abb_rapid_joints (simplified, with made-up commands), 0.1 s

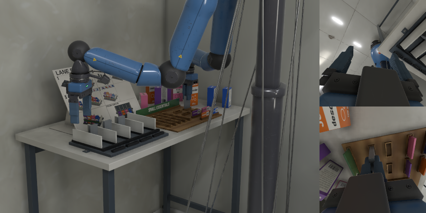R joints 54 0 93 0 -93 60, 294 -505 65, 0 0 -100, -91 41 0, 11. L joints 15 13 97 0 -110 -15, 494 328 175, 0 0 -100, 0 -100 0, 94. Torso joints 832. Base. Camera -195 1865 640, 25 -94 -25, -97 -26 0
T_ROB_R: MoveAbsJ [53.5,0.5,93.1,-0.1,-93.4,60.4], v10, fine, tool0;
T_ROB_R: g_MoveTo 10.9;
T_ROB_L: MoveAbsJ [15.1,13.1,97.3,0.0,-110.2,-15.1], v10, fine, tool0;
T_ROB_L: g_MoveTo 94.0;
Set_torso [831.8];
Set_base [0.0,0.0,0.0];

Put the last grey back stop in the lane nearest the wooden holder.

T_ROB_R: MoveAbsJ [53.5,0.4,94.3,-0.1,-94.5,60.4], v50, fine, tool0;
T_ROB_R: g_MoveTo 5.8;
Set_base [0.0,-0.1,0.0];
